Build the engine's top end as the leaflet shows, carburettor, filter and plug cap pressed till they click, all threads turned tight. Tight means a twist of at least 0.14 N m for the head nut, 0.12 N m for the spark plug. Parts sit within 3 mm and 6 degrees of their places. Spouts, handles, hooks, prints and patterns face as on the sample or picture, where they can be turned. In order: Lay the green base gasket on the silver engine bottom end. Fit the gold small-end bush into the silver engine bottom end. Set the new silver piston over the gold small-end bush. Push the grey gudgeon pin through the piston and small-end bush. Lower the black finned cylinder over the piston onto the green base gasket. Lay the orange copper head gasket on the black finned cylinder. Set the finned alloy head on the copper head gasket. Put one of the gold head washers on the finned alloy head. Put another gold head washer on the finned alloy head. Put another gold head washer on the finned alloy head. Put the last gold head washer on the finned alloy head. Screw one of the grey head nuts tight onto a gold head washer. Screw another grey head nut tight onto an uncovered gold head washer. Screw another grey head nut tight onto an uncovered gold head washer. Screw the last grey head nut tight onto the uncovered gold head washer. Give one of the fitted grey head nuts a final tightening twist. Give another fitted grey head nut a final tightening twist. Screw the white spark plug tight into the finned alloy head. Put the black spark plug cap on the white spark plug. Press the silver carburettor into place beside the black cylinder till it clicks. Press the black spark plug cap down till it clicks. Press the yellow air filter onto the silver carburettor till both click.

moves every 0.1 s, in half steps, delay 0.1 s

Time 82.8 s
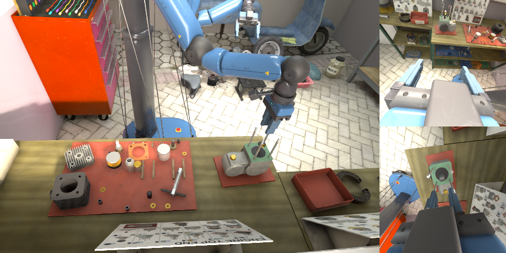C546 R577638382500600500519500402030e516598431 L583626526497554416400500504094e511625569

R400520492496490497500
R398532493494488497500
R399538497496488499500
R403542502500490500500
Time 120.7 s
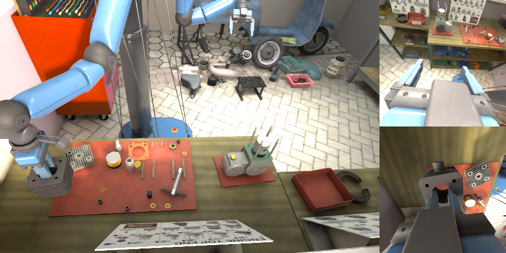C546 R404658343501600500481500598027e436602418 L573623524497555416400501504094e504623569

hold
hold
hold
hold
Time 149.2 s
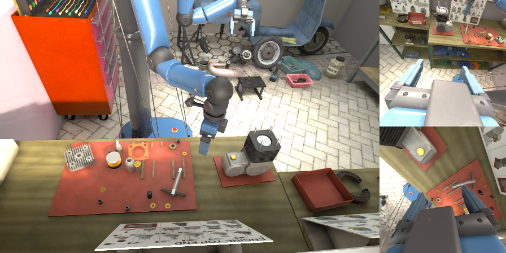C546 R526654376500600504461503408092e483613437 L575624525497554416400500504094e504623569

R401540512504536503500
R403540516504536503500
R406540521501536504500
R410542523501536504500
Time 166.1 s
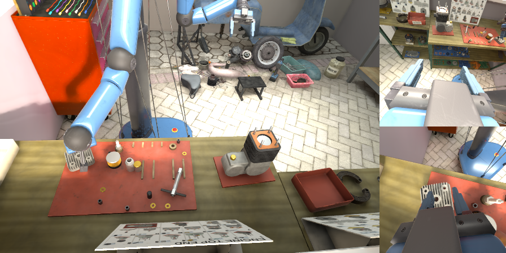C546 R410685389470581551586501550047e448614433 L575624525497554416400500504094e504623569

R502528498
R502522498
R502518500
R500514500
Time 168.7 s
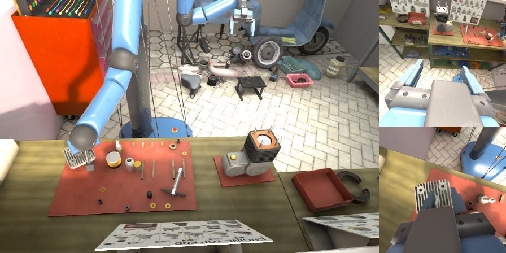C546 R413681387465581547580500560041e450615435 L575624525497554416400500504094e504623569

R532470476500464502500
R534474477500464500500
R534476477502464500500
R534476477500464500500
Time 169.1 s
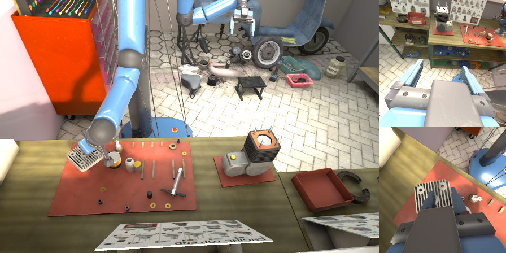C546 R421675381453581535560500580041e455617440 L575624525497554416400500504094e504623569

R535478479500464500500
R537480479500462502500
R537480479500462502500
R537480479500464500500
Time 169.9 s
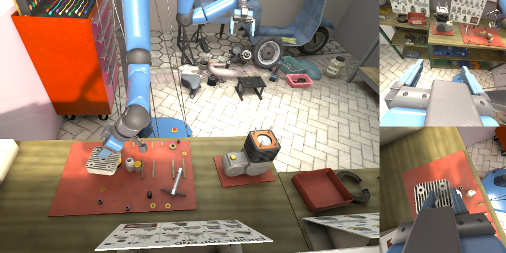C546 R438667371442581504506500600041e461620448 L575624525497554416400500504094e504623569

R543480482500464500500
R543478482498464500500
R545478482498464500500
R545480484500462500500
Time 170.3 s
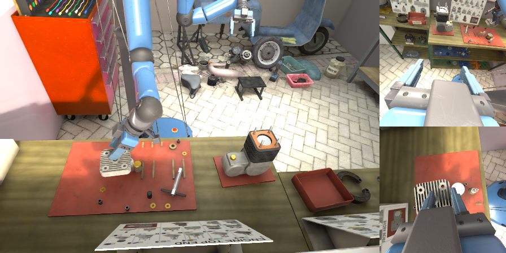C546 R448663367443581487478500597041e462621452 L575624525497554416400500504094e504623569

R545480484500462500500
R546478487498464500500
R548478487498464500500
R548478487498464500500
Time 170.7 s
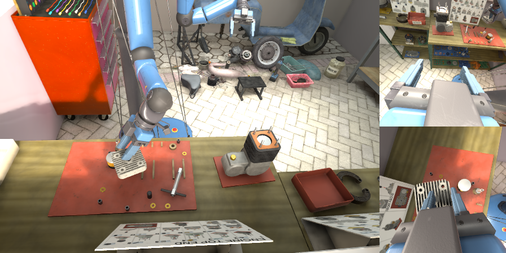C546 R458659364449581471450500587041e463621456 L575624525497554416400500504094e504623569

R548480487500464500500
R550480489500462500500
R552478491498464500500
R552478491498464500500
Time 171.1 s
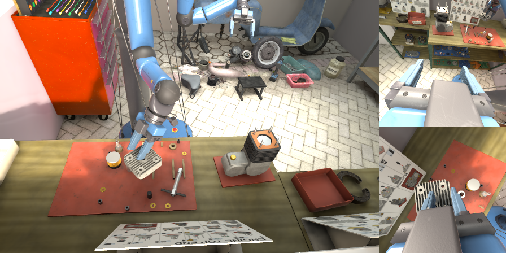C546 R469655361459581458428499569041e463622458 L575624525497554416400500504094e504623569

R552478491500464500500
R553480494500464500500
R555478494498462498500
R555478496498462498500
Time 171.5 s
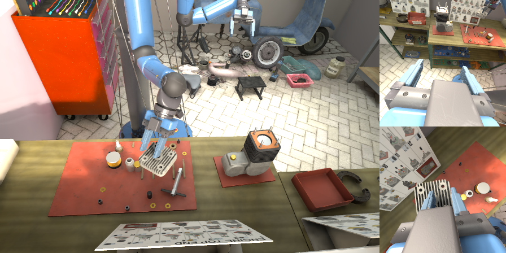C546 R481651359473581448411499546041e464622459 L575624525497554416400500504094e504623569

R553478498500464500500
R555480500500464500500
R557478500498464500500
R559478500498464500500
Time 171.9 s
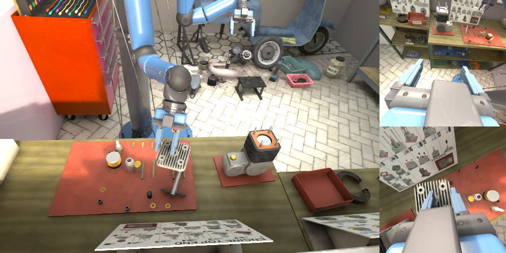C546 R494647359489581443402499518041e464622460 L575624525497554416400500504094e504623569

R558478502500462498500
R558478504500462498500
R558478506500464498500
R557480508500464500500
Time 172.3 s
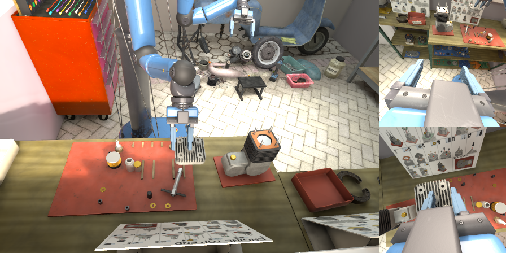C546 R507642359506581442401499489041e465622459 L575624525497554416400500504094e504623569

R557480508500464500500
R559478511498464498500
R559478513498462498500
R559478515500462500500
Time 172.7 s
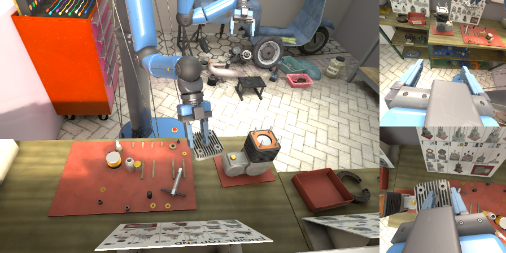C546 R520639361522581446408499462041e468621456 L575624525497554416400500504094e504623569

R560478515500464500500
R560478517500464498500
R560478519500464498500
R560478519500464498500
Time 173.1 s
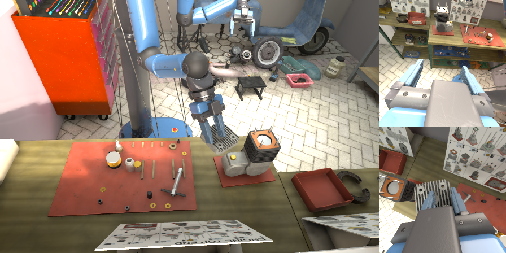C546 R534634364537581454422499437041e471620452 L575624525497554416400500504094e504623569

R559478523500462500500
R557478524500462500500
R559478525500464498500
R559478527502464498500
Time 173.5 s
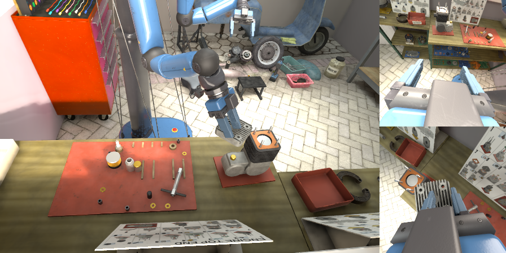C546 R547630369548581467444499417041e476618447 L575624525497554416400500504094e504623569

R559478527500464500500
R558478529500464500500
R558478533500462498500
R558478535500462498500
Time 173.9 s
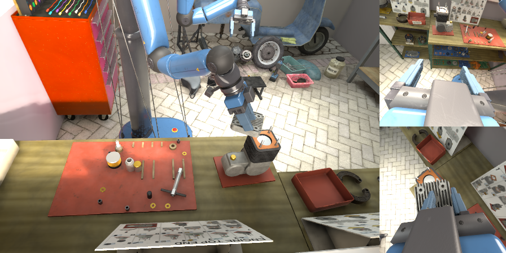C546 R561626375555581482469499405041e482615442 L575624525497554416400500504094e504623569

R552480532500466500500
R531486521502480500500
R509492507
hold
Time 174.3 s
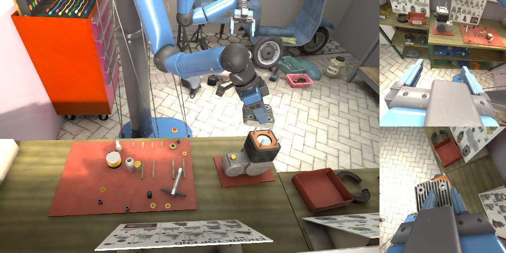C546 R570623381558581494489500401041e488611438 L576624525497554416400500504094e504623569

hold
hold
hold
R498496502
hold
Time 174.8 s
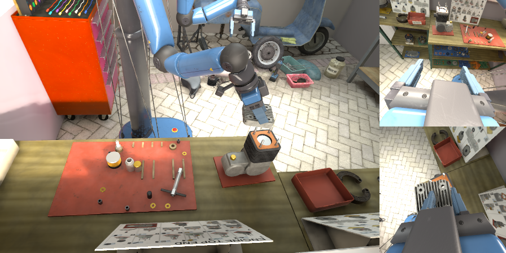C546 R570623381558581494489500401041e488611438 L575624525497554416400500504094e504623569

hold
hold
R524488518500484498500
R548480531500468498500
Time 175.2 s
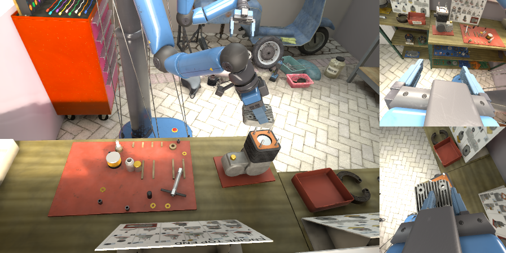C546 R570623381558581494491500400041e488611438 L575624525497554416400500504094e504623569

R550480534500468500500
R542484530502474500500
R529486524502480500500
R516488516500486500500
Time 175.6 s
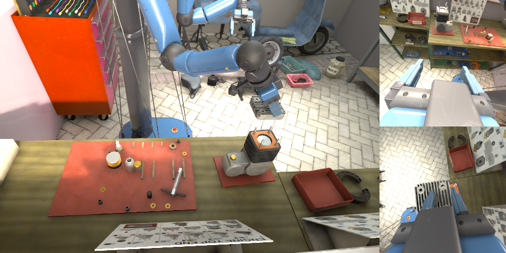C546 R581620388558581508514500401041e495607435 L576624525497554416400500504094e504623569

R505492507
hold
hold
hold
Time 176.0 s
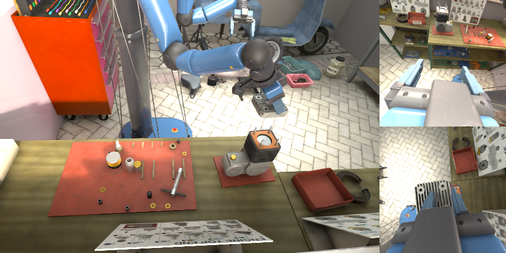C546 R582619389557581510518500402041e497605434 L575624525497554416400500504094e504623569

R500498502
R500506502e500510500 L500510502e500510500
R498522502e500526500 L498526502e500526500
R498538502e498538500 L498538500e498538500
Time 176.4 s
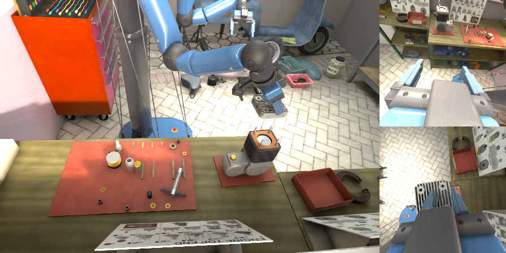C546 R583621390557581510518500402041e497606434 L575626525497554416400500504094e504624569

R498544500e498542500 L500546500e498540500
R500544500e498542500 L500548500e498540500
R500536500e500540498 L500540502e500540500
R498522502e503536496 L498526502e506540501
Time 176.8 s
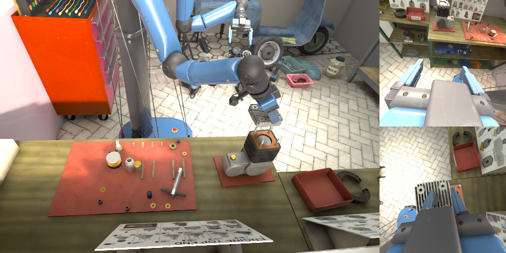C546 R583632390557581510518500402041e496615434 L575636525496554416400500504094e503632569

R498506502
hold
hold
hold
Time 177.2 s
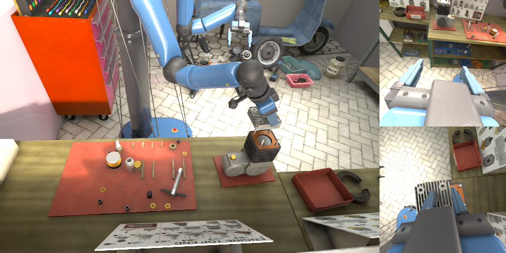C546 R583634390557581510518500402041e497620434 L575638525497554416400500504094e504638569

hold
R500498488
R504498474
R505498464
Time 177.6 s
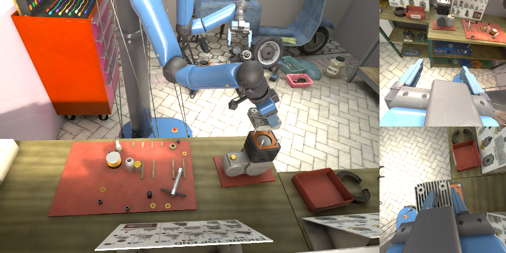C546 R583634388557581510518500402041e497620433 L575638525497554416400500504094e504637569

R506498458 L500500500
R506498458
R503498464
R501502478
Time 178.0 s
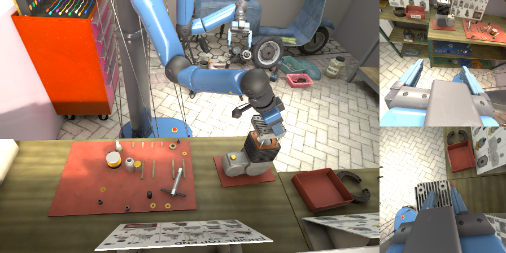C546 R585634379557581510518500402041e499615428 L575638525497554416400500504094e504637569

R499508492
R498510498
R500510500
R500512502
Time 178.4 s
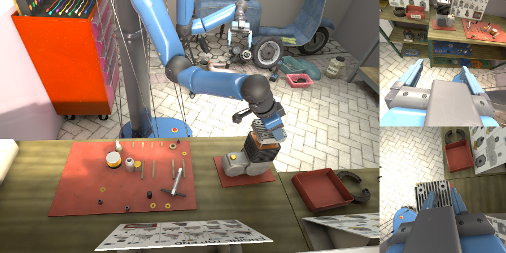C546 R585637376557581510518500402041e500614426 L575638525497554416400500504094e504637569

R498512502
R498504502
R498498502
hold
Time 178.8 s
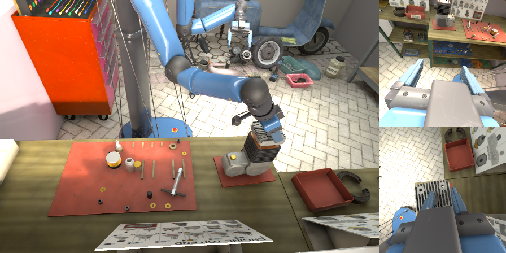C546 R585639376557581510518500402041e499614427 L575638525497554416400500504094e504637569

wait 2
R498508502
R498518502
R498520502
R496522499502500500500
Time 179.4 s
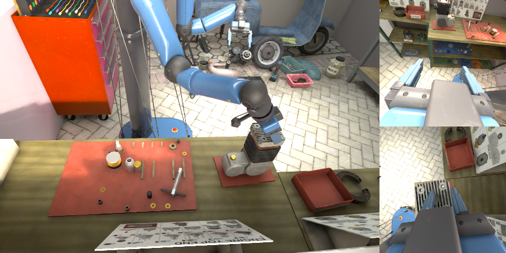C546 R585641376558581510518500402041e499615427 L575638525497554416400500504094e504637569

R498520500
R498510500
R498502502
R498500502
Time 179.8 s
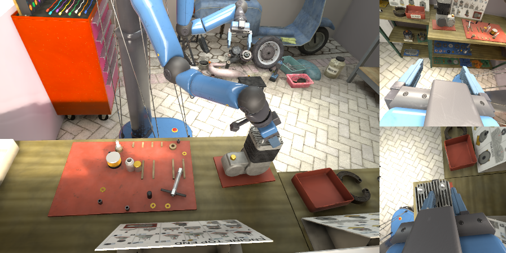C546 R585646376558581511518500402041e498616428 L575638525497554416400500504094e504637569

hold
hold
hold
R498500502498500500510
R500500502498500500506
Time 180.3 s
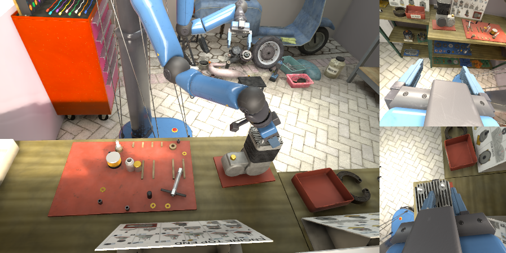C546 R585646376558581511518501402041e498616428 L575638525497554416400500504094e504637569

hold
hold
hold
hold
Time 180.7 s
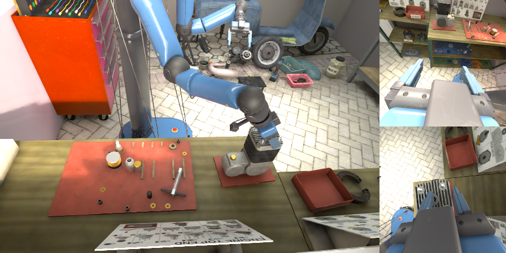C546 R585646376558581511518500402051e498616428 L575638525497554416400500504094e504637569

R498500500
hold
hold
hold
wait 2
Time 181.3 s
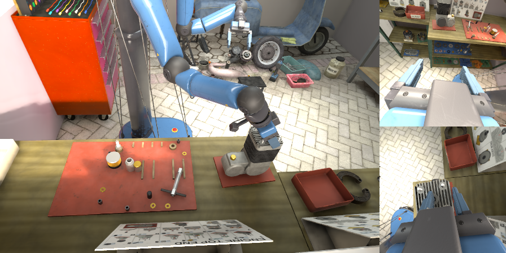C546 R585646376558581510518500402047e498616428 L575638525497554416400500504094e504637569

hold
hold
R502500500
hold
hold
R500498500
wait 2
R500480500
R496462499500500502500
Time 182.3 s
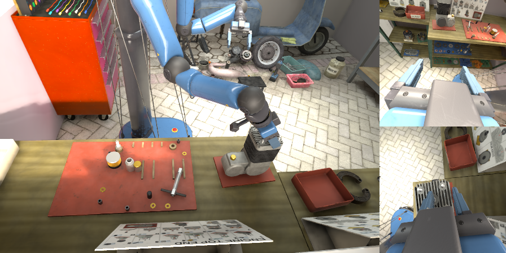C546 R585646376558581510518500402047e498616428 L575638525497554416400500504094e504637569

R481456503499500504500
R461460506499500508482
R432490512498500514500
R407524517497500518500
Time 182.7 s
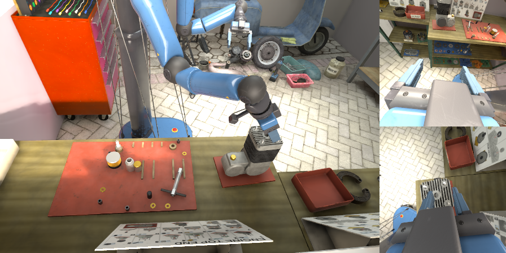C546 R581638377555583510518500402047e498616427 L575638525497554416400500504094e504637569

R400546518497500520500
R404556518497500520500
R406564521499500520500
R410566523497500520500
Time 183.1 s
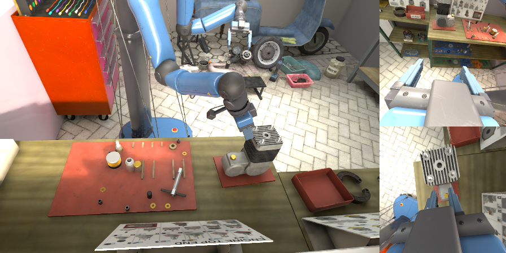C546 R560646381543590507517500401029e488624434 L575638525497554416400500504094e504637569

R411566526497500522500
R413568526497500522500
R415568526497500522500
R415570526497500522500
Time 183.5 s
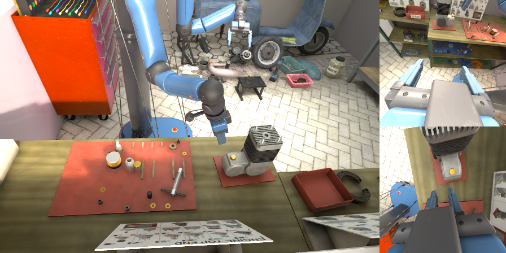C546 R540661386528596505517500401029e478631444 L575638525497554416400500504094e504637569

R419570527497502522500
R425568528497502522500
R434562525497500520500
R444554522495500518500
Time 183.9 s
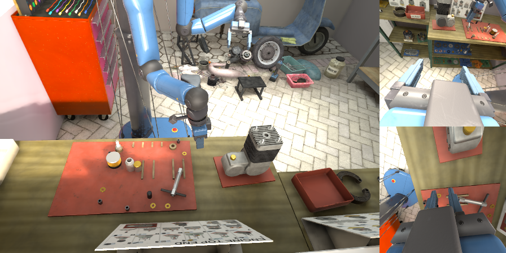C546 R522676392512599503516501401029e470635455 L575638525497554416400500504094e504637569

R455544518496500516500
R466536513498500512500
R481528507
R493520503
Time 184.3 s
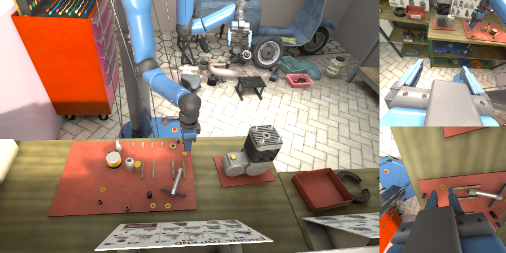C546 R511687396501600500516500401029e465637461 L575638525497554416400500504094e504637569

R500512502
hold
hold
hold
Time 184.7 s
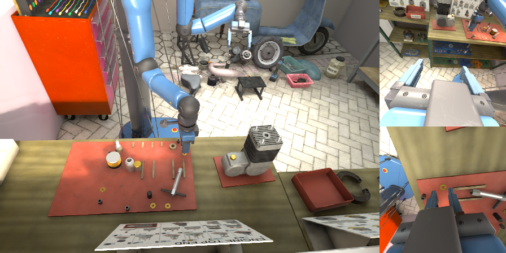C546 R510690396500600500516500401029e465637462 L575638525497554416400500504094e504637569

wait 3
R500516498
R500532498
R500534500
R500528500
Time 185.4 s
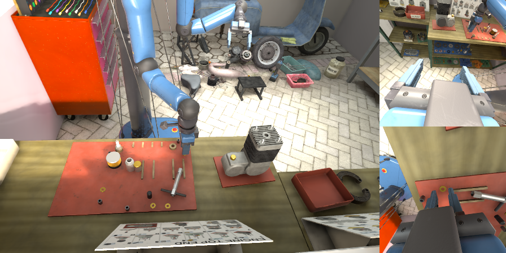C546 R511693396500600500516500401029e465637462 L575638525497554416400500504094e504637569

R500522500
R500518500
hold
R498502500
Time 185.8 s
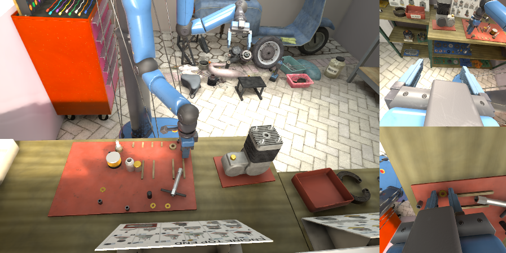C546 R511699396500600500516500401029e465637462 L575638525497554416400500504094e504637569

hold
R500500500
R500500500500502502471
hold
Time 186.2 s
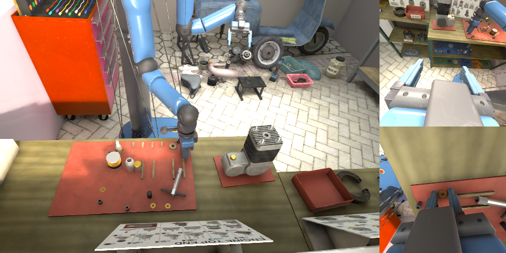C546 R510699396500600500516500401029e465637462 L575638525497554416400500504094e504637569

R500500500500500500500
hold
hold
hold
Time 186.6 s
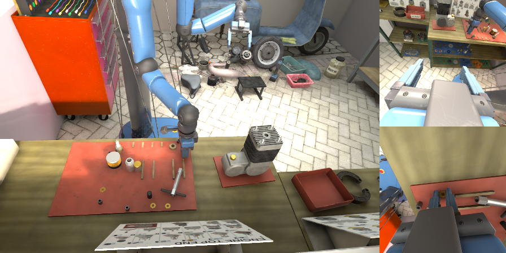C546 R510699396500600500516500401018e465637462 L575638525497554416400500504094e504637569

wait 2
R500490500
R500480500
R502470500
R506462499
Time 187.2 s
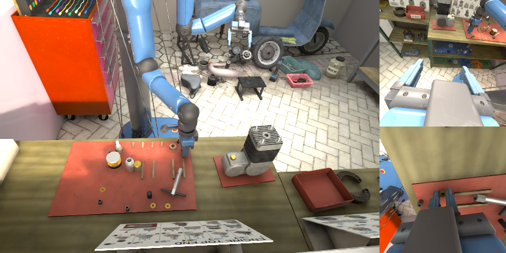C546 R511696396500600500516500401018e465637462 L575638525497554416400500504094e504637569

R517456492
R528454486
R541450480
R550446477
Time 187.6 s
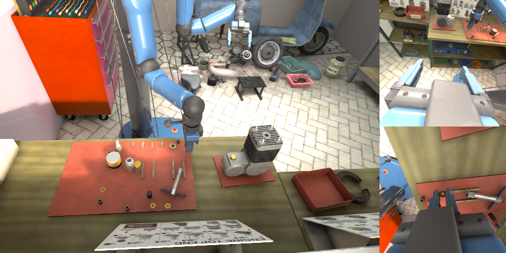C546 R515686394500600500515500401018e467636459 L575638525497554416400500504094e504637569

R558440474500498500500
R565436473
R569432474
R573432472
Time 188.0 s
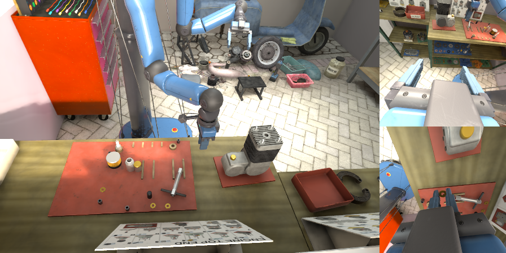C546 R529673388500600500516500401018e477633449 L575638525497554416400500504094e504637569

R577432473
R579434473
R581436473498498498500
R581436473
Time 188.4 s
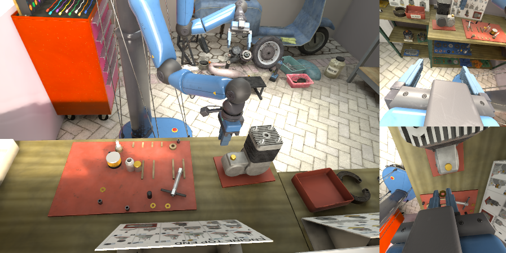C546 R546658382500600500517500401018e491624438 L575638525497554416400500504094e504637569

R576440479500500498500
R571446482502500500500
R565454485
R559460486
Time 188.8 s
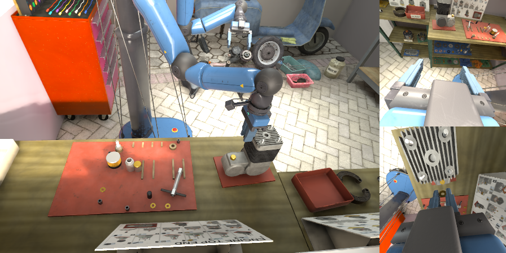C546 R563645377500600500517500401018e505612429 L575638525497554416400500504094e504637569

R554470490
R548478489
R538490491
R527502494
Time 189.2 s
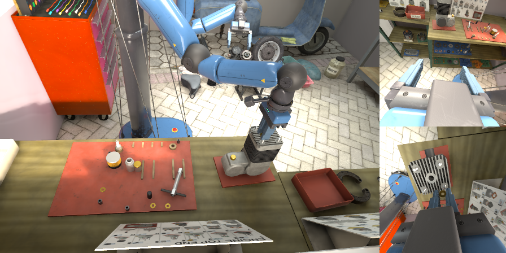C546 R575639375500600500517500401018e514601424 L575638525497554416400500504094e504637569

R514510498
R504512501
hold
R498502500
